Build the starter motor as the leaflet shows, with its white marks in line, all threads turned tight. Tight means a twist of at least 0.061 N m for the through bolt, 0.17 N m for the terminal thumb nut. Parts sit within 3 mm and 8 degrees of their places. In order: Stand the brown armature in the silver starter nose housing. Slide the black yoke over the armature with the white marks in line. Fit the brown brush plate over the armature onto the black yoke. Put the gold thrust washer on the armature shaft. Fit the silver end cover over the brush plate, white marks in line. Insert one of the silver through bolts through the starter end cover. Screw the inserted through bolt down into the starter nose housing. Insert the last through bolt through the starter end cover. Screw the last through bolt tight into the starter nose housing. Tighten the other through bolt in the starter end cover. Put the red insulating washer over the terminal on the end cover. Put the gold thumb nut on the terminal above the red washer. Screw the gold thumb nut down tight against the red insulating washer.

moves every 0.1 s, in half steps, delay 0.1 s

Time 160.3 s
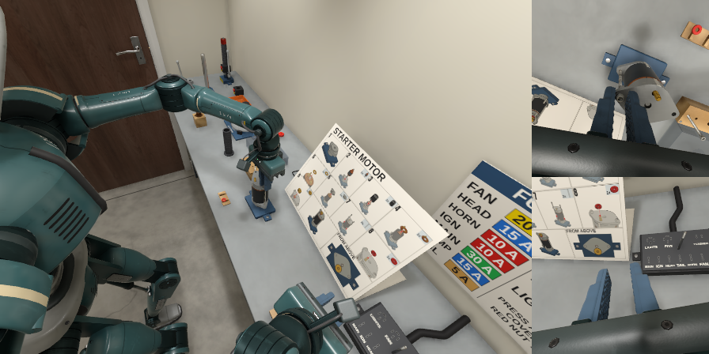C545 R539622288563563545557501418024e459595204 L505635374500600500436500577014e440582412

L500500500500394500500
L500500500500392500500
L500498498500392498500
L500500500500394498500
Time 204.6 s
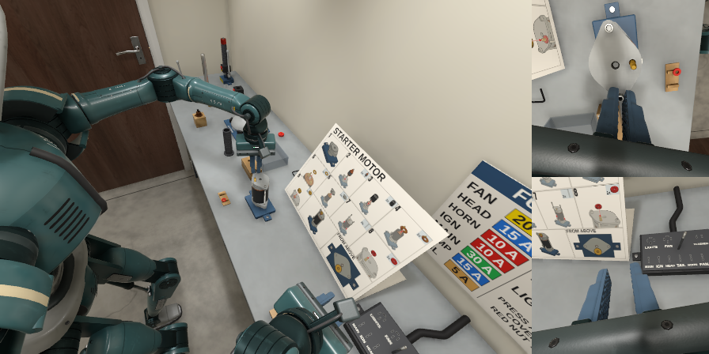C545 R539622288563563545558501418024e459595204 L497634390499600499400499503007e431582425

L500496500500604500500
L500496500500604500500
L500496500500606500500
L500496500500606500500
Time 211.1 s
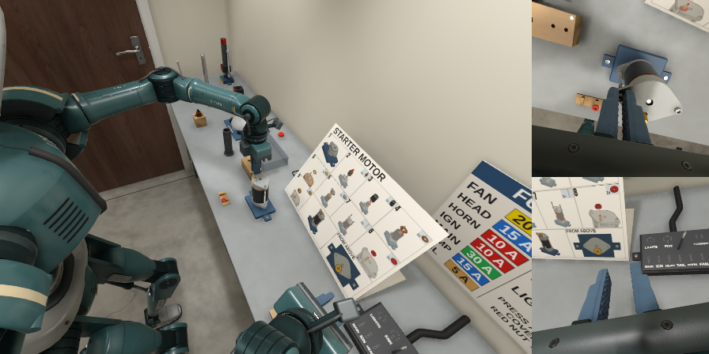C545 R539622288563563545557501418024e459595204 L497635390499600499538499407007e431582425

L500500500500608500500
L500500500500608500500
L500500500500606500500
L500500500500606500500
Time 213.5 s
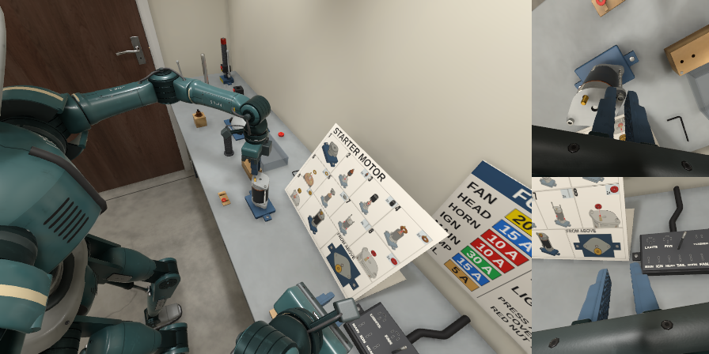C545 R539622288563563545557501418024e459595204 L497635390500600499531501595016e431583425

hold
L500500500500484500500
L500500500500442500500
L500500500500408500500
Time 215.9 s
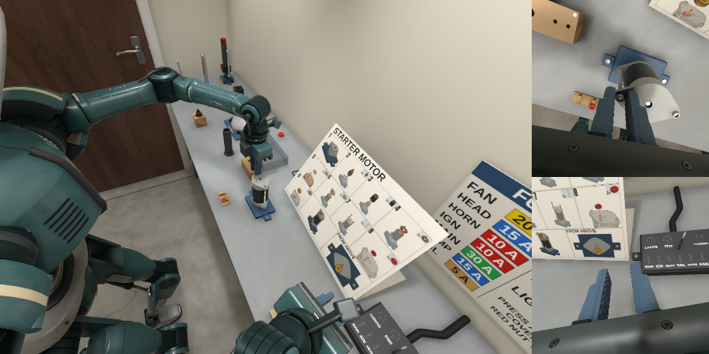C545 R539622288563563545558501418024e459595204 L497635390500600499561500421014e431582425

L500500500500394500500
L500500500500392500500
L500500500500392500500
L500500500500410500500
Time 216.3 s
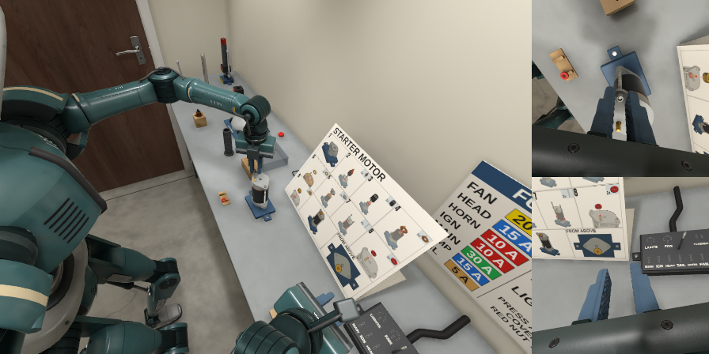C545 R539622288563563545558501418024e459595204 L497635390500600499599500489014e431583425

Re500502500 L500500500500452500500e500492500
hold
hold
hold
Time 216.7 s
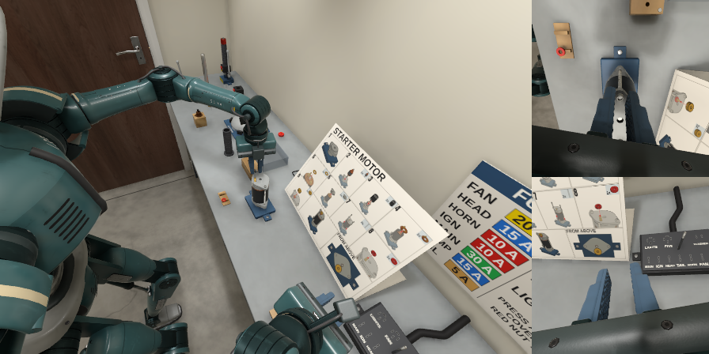C545 R539622288563563545558501418024e459595204 L497635390500600499598500521014e431582425

L500500500500500500486
hold
hold
L500500500
L500500500500516500500
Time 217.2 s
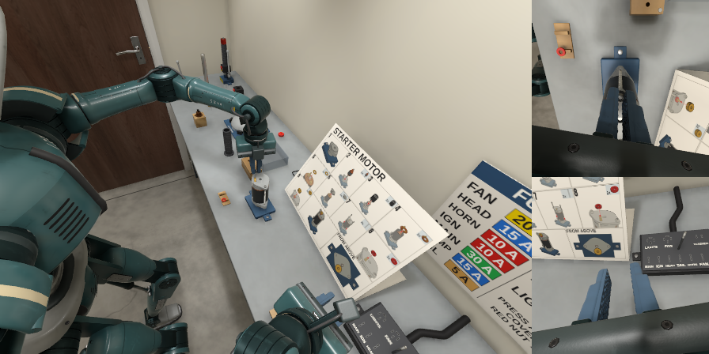C545 R539622288563563545558501418024e459595204 L497635390500600499598500521007e431582425

L500500500500558500500
L500500500500592500500
L500500500500604500500
L500500500500606500500
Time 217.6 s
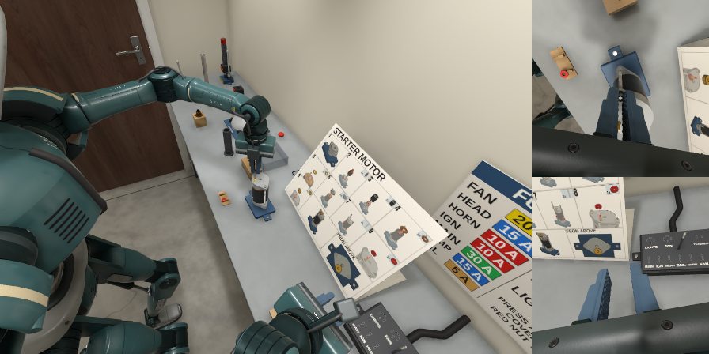C545 R539622288563563545558501418024e459595204 L497635390500600499596500473007e431582425

L500500500500608500500
L500500500500608500500
L500500500500606500500
L500500500500606500500
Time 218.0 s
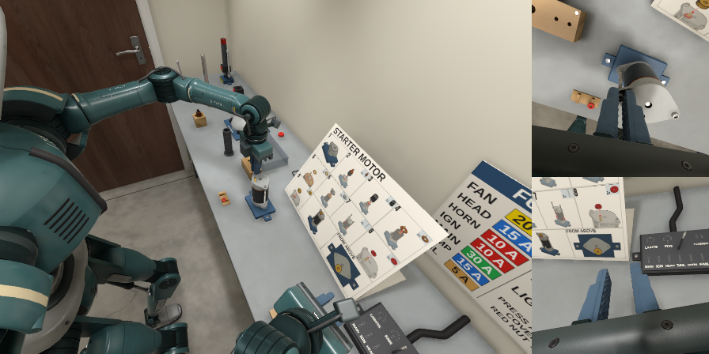C545 R539622288563563545558501418024e459595204 L497635390499600499547499412007e431582425

L500500500500606500500
L500500500500606500500
L500500500500608500500
L500500500500608500500
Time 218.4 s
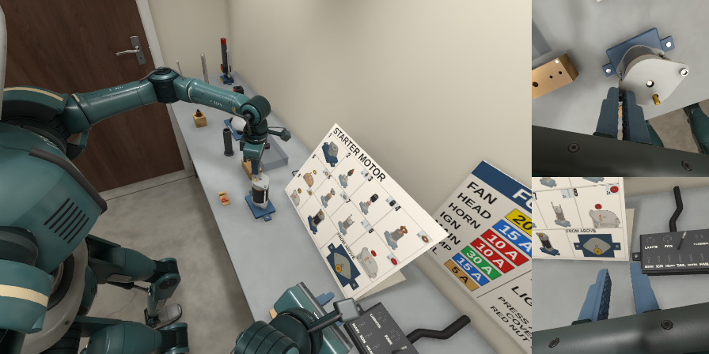C545 R539622288563563545558501418024e459595204 L497635390499600499469499405007e431583425

L500500500500606500500
L500500500500606500500
L500500500500608500500
L500500500500608500500
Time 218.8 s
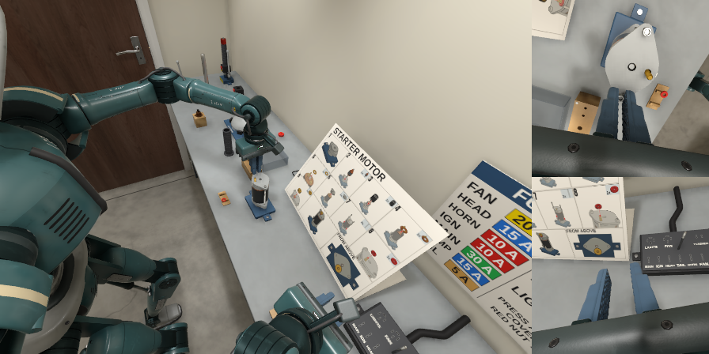C545 R539622288563563545558501418024e459595204 L497635390499600499410499457007e431583425

L500500500500606500500
L500500500500606500500
L500500500500606500500
L500500500500608500500
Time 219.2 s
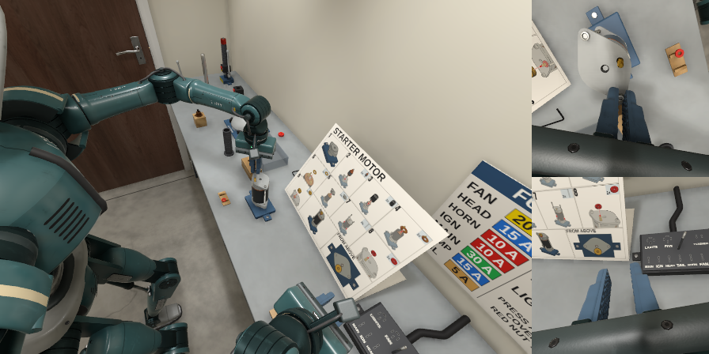C545 R539622288563563545557501418024e459595204 L497635390499600499406500535007e431583425

L500500500500608500500
L500500500500606500500
L500500500500606500500
L500500500500606500500
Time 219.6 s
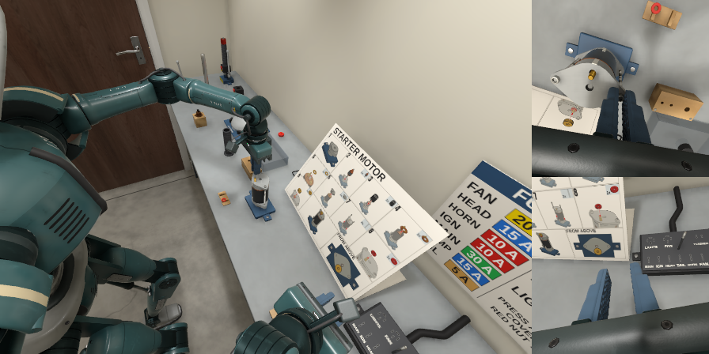C545 R539622288563563545558501418024e459595204 L497635390499600500461500592007e431583425

L500500500500606500500
L500500500500590500500
L500500500500550500500
hold
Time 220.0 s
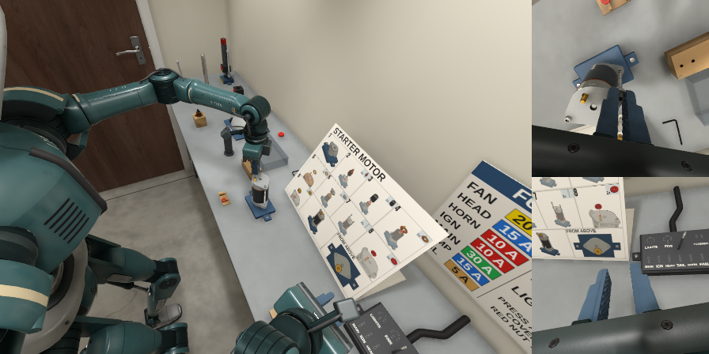C545 R539622288563563545557501418024e459595204 L497635390500600499529501596007e431583425

hold
L500500500500500500510
L500500500500500500507
hold
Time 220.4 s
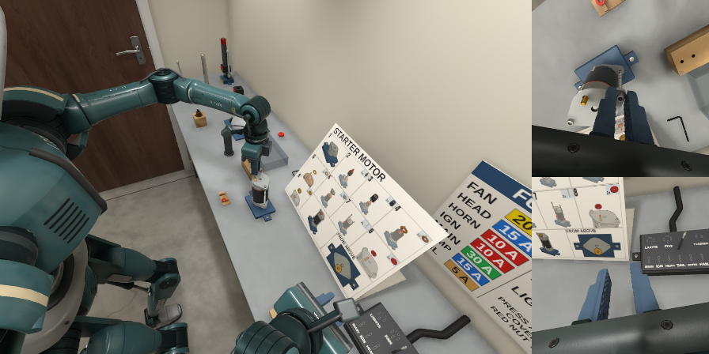C545 R539622288563563545557501418024e459595204 L497635390500600499531501595016e431583425

hold
L500500500500496500500
L500500500500464500500
L500500500500422500500
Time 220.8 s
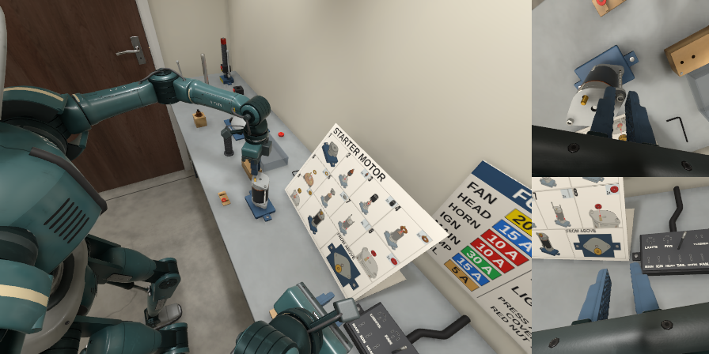C545 R539622288563563545557501418024e459595204 L497635390500600499527501596014e431583425

L500500500500398500500
L500500500500394500500
L500500500500394500500e500496502
L500500500500392500500
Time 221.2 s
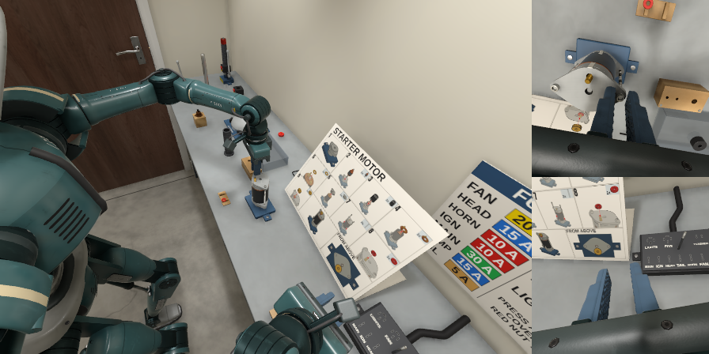C545 R539622288563563545557501418024e459595204 L497635390499600500455500589014e431584425

L500500500500392500500
L500500500500394500500
L500500500500394500500
L500500500500394500500
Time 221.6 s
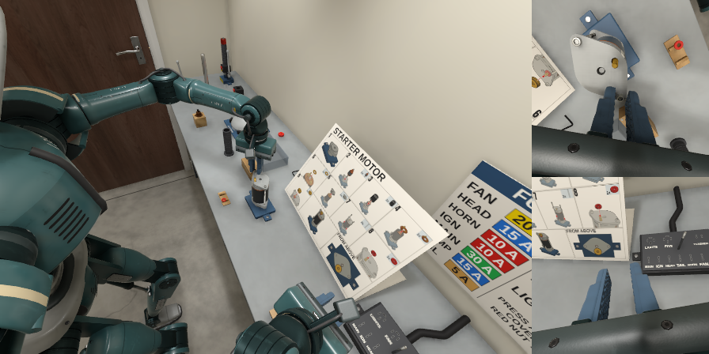C545 R539622288563563545557501418024e459595204 L497635390499600500404499529014e431583425

L500500500500394500500
L500500500500392500500e499494502
L500500498500392500500
L500500500500394500500
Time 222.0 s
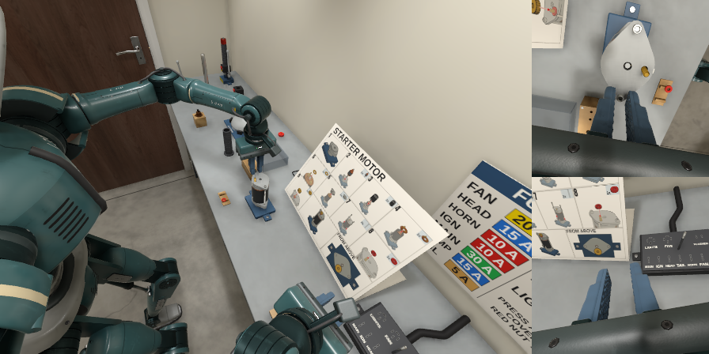C545 R539621288563563545558501418024e459595204 L497635390499600499413499450014e431583425

L500500500500394500500
L500500500500394500500
L500500500500394500500
L500500500500392500500
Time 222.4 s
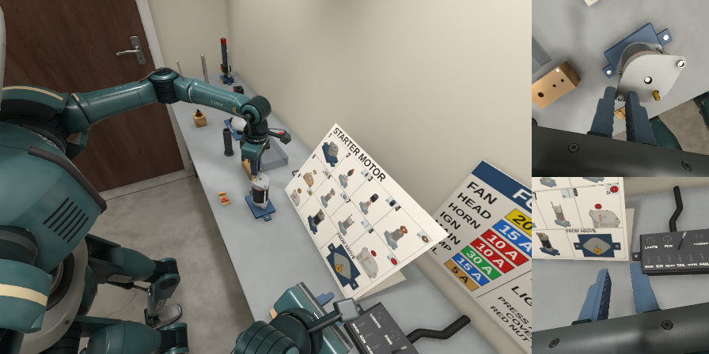C545 R539622288563563545557501418024e459595204 L497635390499600499475499403014e431583425

L500500500500392500500
L500500500502394500500
L500500500502394500500e500494502
L500500500500394500500
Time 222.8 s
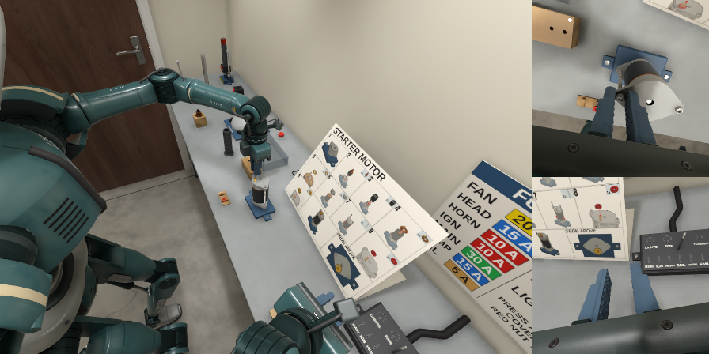C545 R539622288563563545557501418024e459595204 L497635390500600499553500415014e431583425

L500500500500394500500
L500500500500392500500
L500500500500392500500
L500500500500396500500
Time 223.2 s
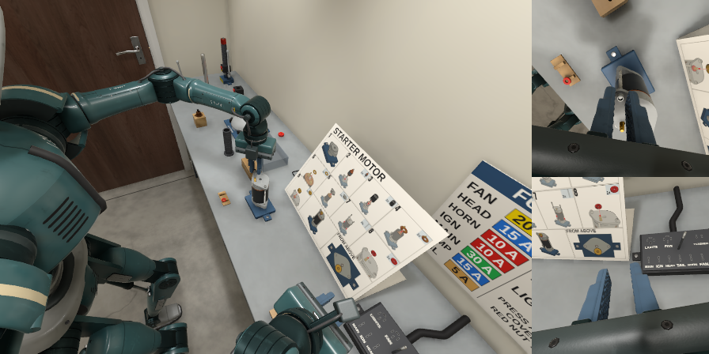C545 R539622288563563545557501418024e459595204 L497635390500600499598500480014e431583425

L500500500500430500500
L500500500500472500500
hold
hold
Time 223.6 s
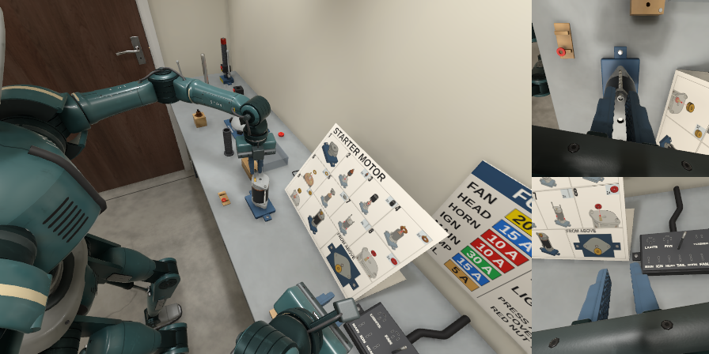C545 R539622288563563545557501418024e459595204 L497635390500600499598501521014e431583425

L500500500500500500486
hold
hold
hold
L500500500500518500500
